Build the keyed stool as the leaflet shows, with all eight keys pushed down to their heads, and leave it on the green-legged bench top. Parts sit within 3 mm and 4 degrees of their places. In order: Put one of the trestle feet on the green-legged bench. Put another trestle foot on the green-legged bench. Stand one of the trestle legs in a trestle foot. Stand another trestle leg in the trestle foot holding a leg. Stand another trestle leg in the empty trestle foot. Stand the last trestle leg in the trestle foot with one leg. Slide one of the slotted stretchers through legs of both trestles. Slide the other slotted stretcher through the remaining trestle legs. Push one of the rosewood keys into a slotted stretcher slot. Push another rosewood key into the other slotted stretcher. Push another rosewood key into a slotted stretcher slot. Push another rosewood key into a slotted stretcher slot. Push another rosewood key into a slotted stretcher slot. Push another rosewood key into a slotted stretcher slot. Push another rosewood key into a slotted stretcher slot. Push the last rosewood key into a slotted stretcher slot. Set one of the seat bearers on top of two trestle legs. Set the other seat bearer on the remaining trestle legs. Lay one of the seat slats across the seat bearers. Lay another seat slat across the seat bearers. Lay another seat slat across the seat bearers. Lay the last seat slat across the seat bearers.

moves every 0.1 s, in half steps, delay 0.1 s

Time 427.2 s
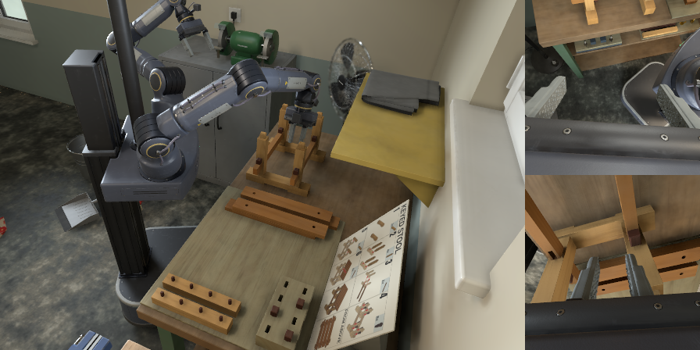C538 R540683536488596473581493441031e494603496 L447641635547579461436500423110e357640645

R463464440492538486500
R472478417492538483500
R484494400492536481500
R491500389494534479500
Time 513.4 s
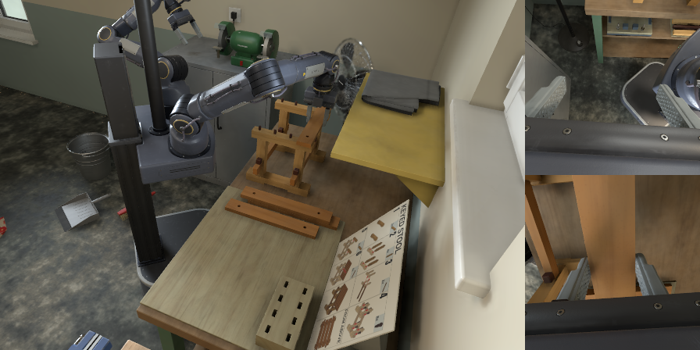C538 R563673549500600499593500463052e510605493 L432641671555579473456500410110e343640659

hold
hold
R499500498500500500510
R499500498500500500508
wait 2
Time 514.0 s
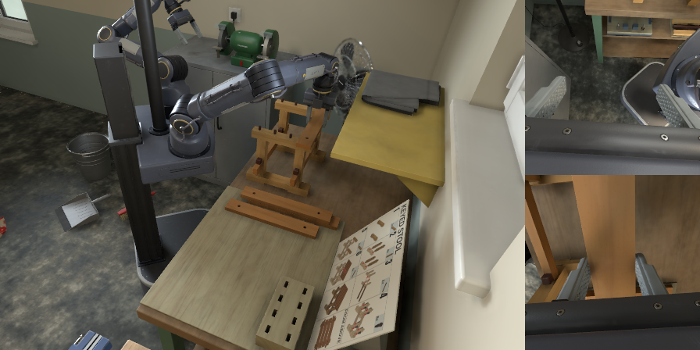C538 R563673549500600499593500463052e510605493 L432641671555579473456500410110e342640659

hold
hold
R499498498
R499484498
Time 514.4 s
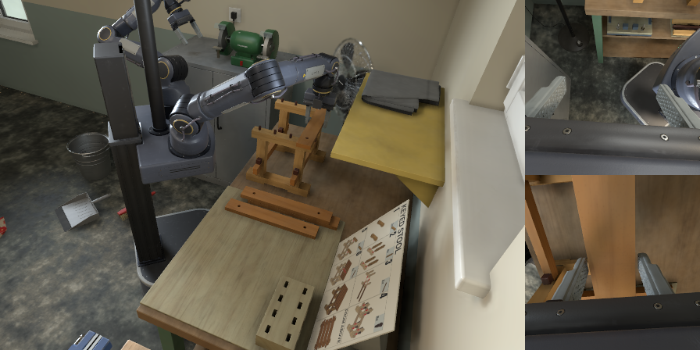C538 R563673549500600499593500463060e511605493 L432641671555579473456500410110e343640659

R499470498
R499462498
R497464500
R497476500
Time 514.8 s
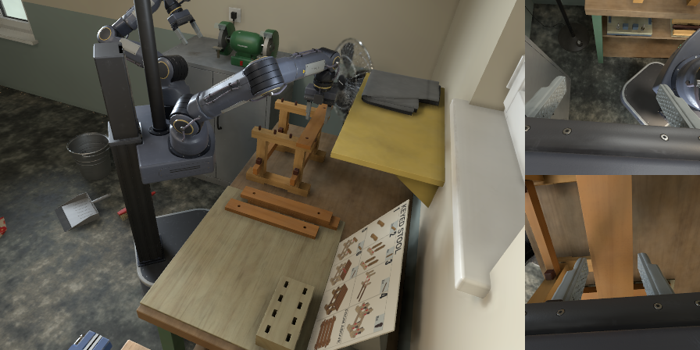C538 R563668549500600499593500463060e509603493 L432641671555579473456500410110e343640659

hold
hold
hold
R485498471500512500504e484492477
R472494443500522500500
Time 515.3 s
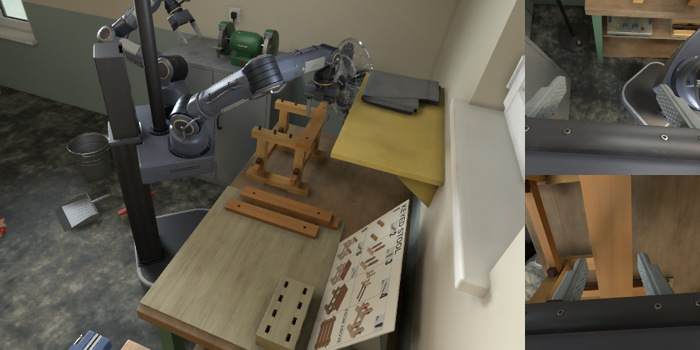C538 R563666549500600499593500463060e509602494 L432641671555579473456500410110e343640659

R461492419502532499500
R455492415500536500500
R455494415500540500500
R458496421500540500500
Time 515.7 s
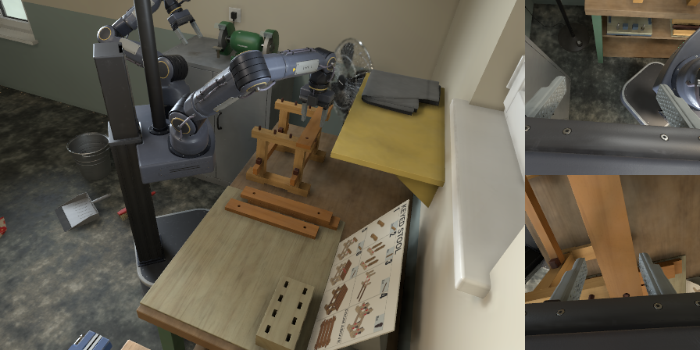C538 R556665535500600499583499445064e498596485 L432641670555579473456500410110e342640659

R461498429501538502500
R466500438501538502500
R467502439500540500500
R468502441500538500500e447476501
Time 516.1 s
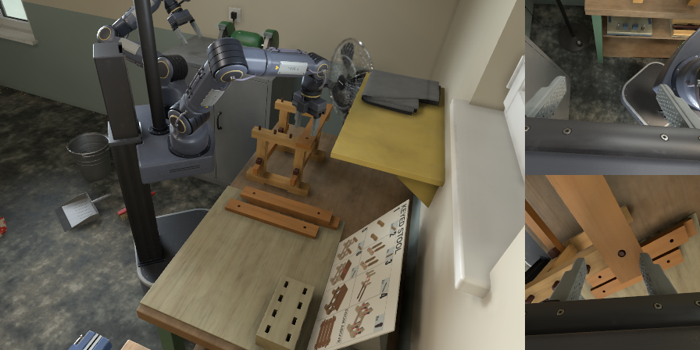C538 R549664521500600500565500424064e483588482 L432641670555579473456500410110e342640659

R469500443500538500500
R468502441500540500500
R469504445498540501500
R472508446498540501500
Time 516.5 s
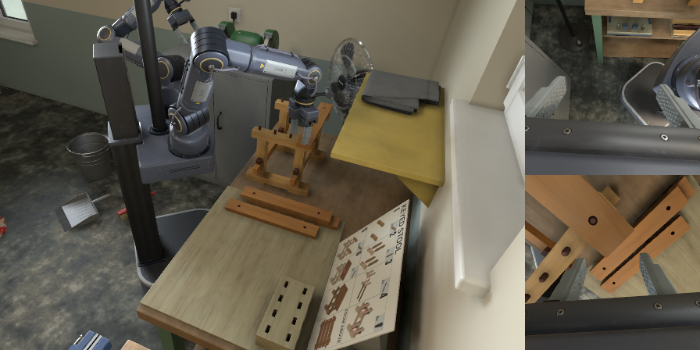C538 R541665508500600500538500408064e470581485 L432641670555579473456500410110e342640659

R476518450500538500500
R481528457500538500500
R485540466500538500500
R490550472500540500500
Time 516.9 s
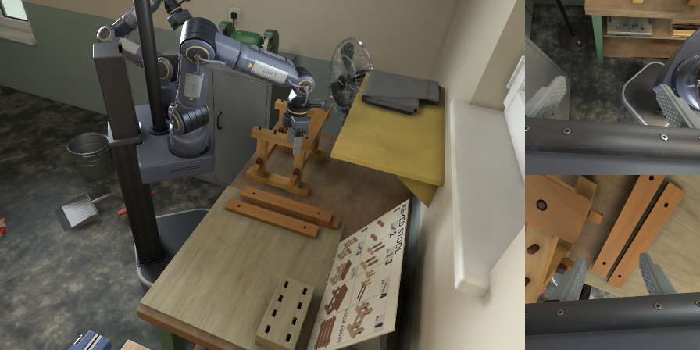C538 R537668499500600500515500401064e466579487 L432641670555579473456500410110e342640659

R494562479500540500500
R498570484500540500500
R499572486500538500500
R499570486500536500500
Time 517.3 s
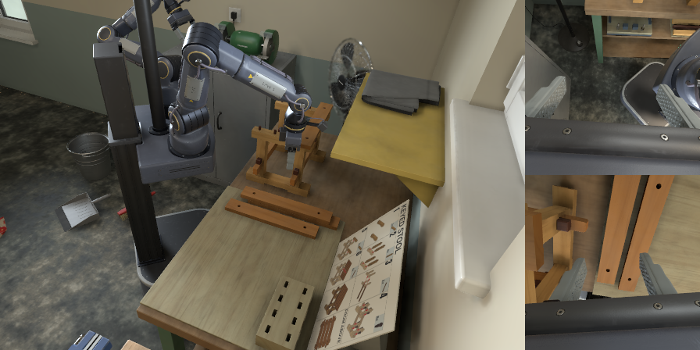C538 R536682494500600500483500401064e471583482 L432641670555579473456500410110e342640659

R498560488500532500500e526526474
R499546493500524500500e519522479
R499524496499514498500e510512490
hold
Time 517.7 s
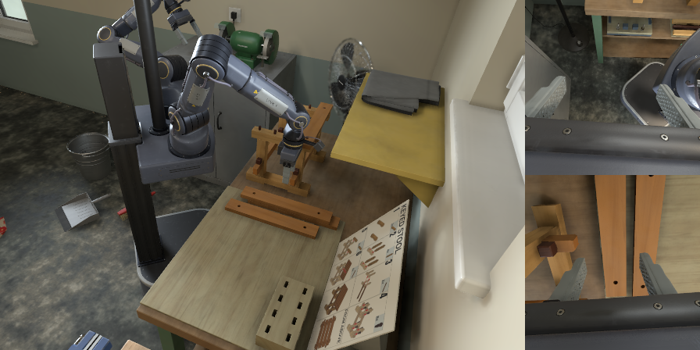C538 R535694492499600500463500407064e476588478 L432641670555579473456500410110e342640659

hold
hold
R502522499
R502546499
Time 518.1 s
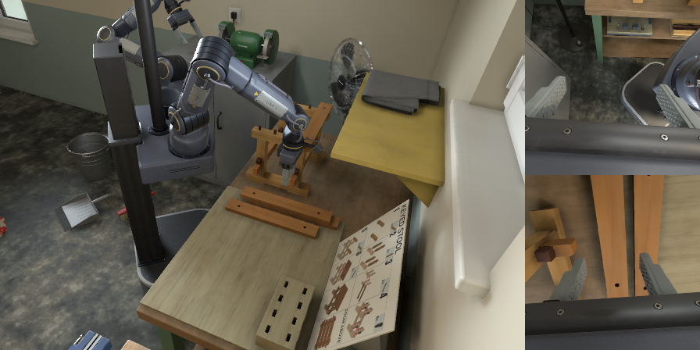C538 R535694492500600499462499407064e475588478 L432641670555579473456500410110e342640659

R502564499
R502572499502500499500
R502576499
R500576497
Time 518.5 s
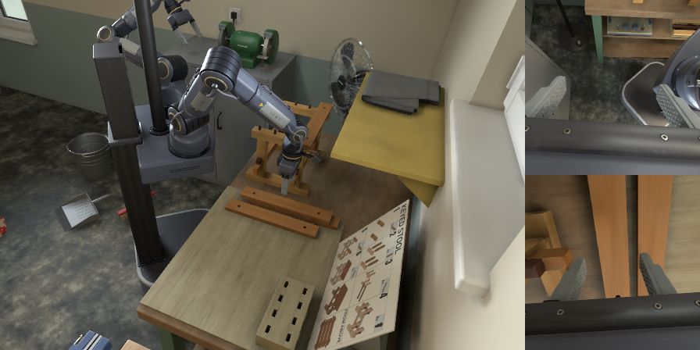C538 R536708492500600500462500407064e484596473 L432641670555579473456500410110e342640659

R502566499500498500500
R502558499e532540482
R500548500
R499540498
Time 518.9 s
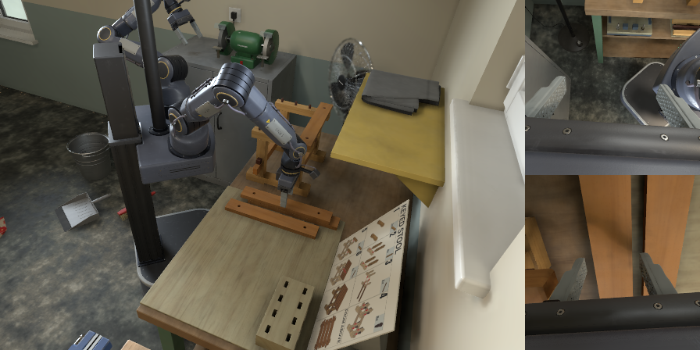C538 R536720492500600500463500407064e490602470 L432641670555579473456500410110e342640659

R500522500
R500508500
hold
R499500498500500500460
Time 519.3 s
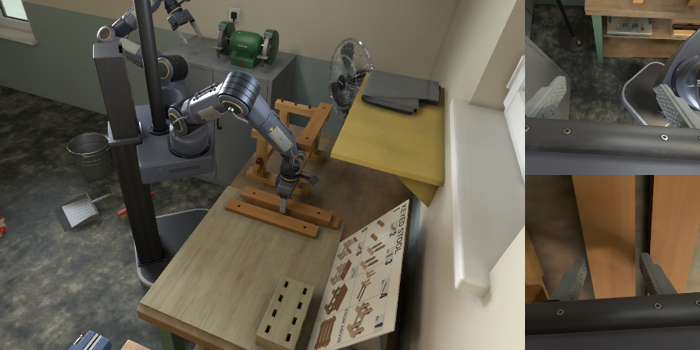C538 R536726492500600500463500407064e493606469 L432641670555579473456500410110e342640659

R499498498500500500460
R500498500500500500460
hold
R500500500500500500460
R500500500502500499490
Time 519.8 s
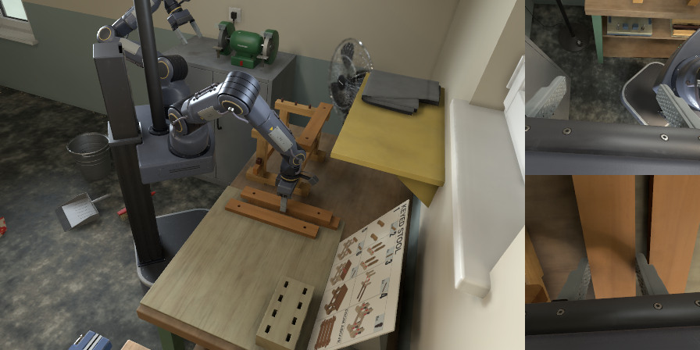C538 R536725492500600500463500407052e493606469 L432641670555579473456500410110e342640659

R500500500500500500490
R500500500500500500490
hold
hold
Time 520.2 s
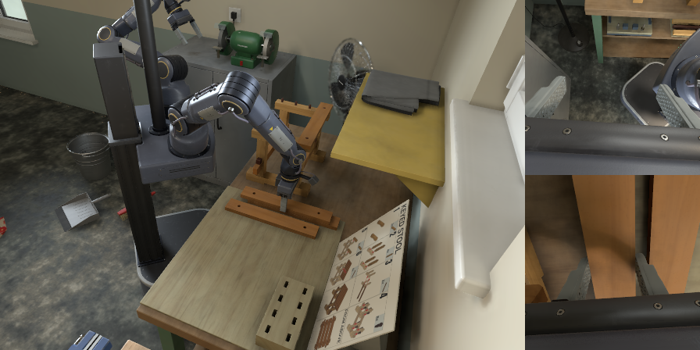C538 R536725492500600500463500407052e493606469 L432641670555579473456500410110e342640659

hold
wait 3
R499468498
R496434501
R483404504497492500500
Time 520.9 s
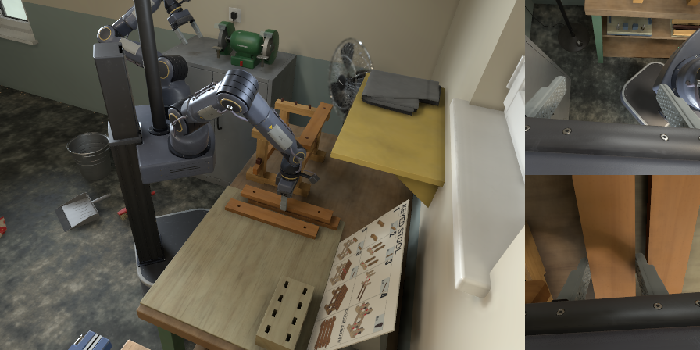C538 R536719491500600500463500407052e489601471 L433641670555579473456500410110e342640659

R467392506493484501500
R457388507488478502500e421422545
R451390509487476503500
R448390508488474504500
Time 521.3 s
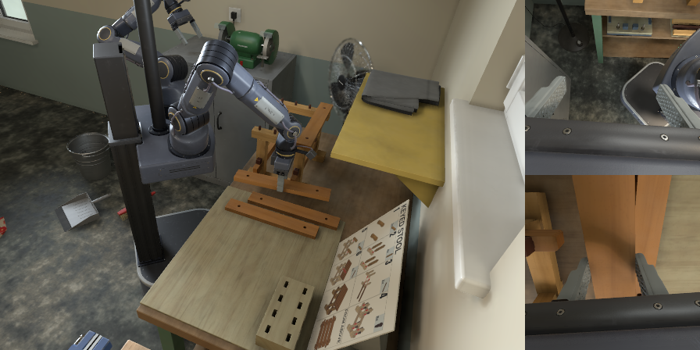C538 R528697493500600493476494403052e474586480 L432641670555579473456500410110e342640659

R446390510488472504500
R446390510488472502500
R448390511488472502500
R457392517491470502500
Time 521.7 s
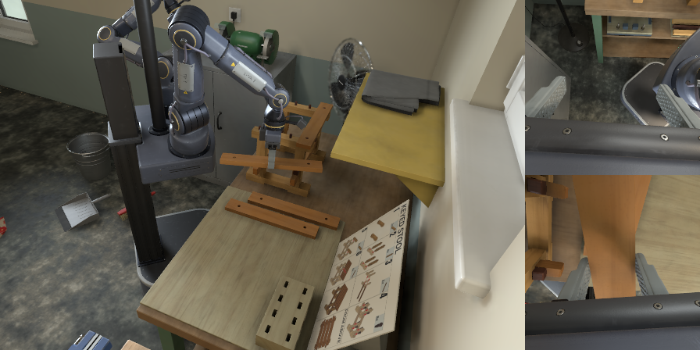C538 R518675495501599485495485401052e454572502 L432641670555579473456500410110e342640659

R468400523494466502500
R489424532501462502500
R511450540510460500500
R531476545517462499500
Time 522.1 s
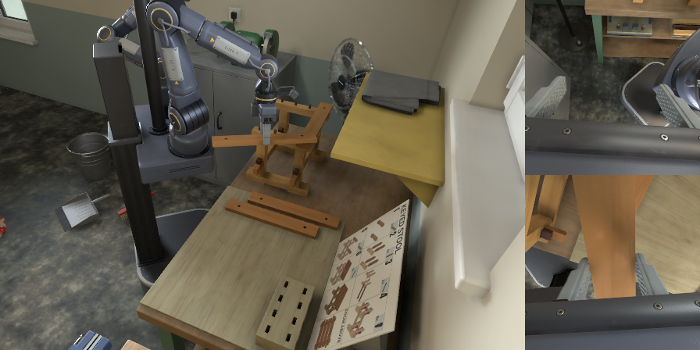C538 R514659502504599486521485403052e441570513 L432641671555579473456500410110e342640659

R542492549520464499500
R547500549521464501500
R547500549521464501500
R544500549523464500500
